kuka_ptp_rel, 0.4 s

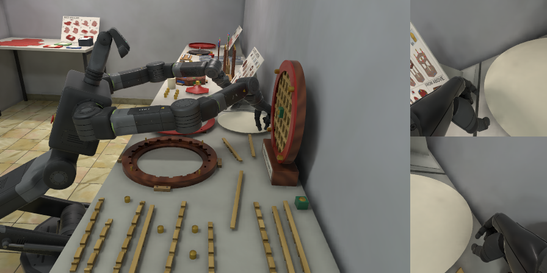R joints 121 25 -88 52 77 -65 25, 799 -201 40, 2 0 -100, 100 8 2, 4, tips 15 33 124, 16 61 126, 6 44 74, -10 40 66, -21 38 54. L joints 120 13 -86 56 65 -74 50, 778 81 40, 2 1 -100, -100 -8 -2, 37, tips 15 -11 124, 15 -83 125, 6 -44 74, -10 -40 66, -21 -38 55. Torso joints 69. Base. Camera 163 -1255 547, 30 85 -42, 95 -32 4

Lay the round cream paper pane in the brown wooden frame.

R: PTP_REL {A1 -1.87, A2 0.58, A3 -0.18, A4 1.35, A5 -1.28, A6 1.58, A7 1.23}
L: PTP_REL {A1 -1.99, A2 0.78, A3 -0.28, A4 1.77, A5 -1.47, A6 1.73, A7 1.34}
L: GRIP(37.2)
